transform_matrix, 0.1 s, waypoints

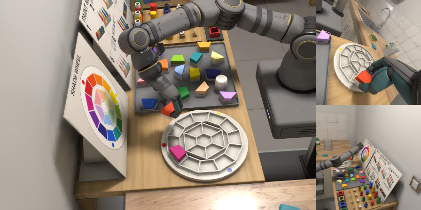R 482 192 89, 0 0 -100, -66 75 0, 26, tips 13 19 104, 18 57 106, 4 58 105. Base. Camera 468 880 865, 5 -67 -74, -100 2 -8
matrix: -0.752 -0.659 -0.001 0.482 -0.659 0.752 0.004 0.192 -0.002 0.004 -1.000 0.089; gripper: 0.026; thumb: 0.013 0.019 0.104; index: 0.018 0.057 0.106; middle: 0.004 0.058 0.105
base: 0.000 0.000 0.000

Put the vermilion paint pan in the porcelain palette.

matrix: -0.552 -0.834 -0.002 0.472 -0.834 0.552 0.003 0.212 -0.002 0.003 -1.000 0.086; gripper: 0.011; thumb: 0.014 0.034 0.101; index: 0.017 0.047 0.103; middle: 0.004 0.052 0.103
base: 0.001 0.000 0.000
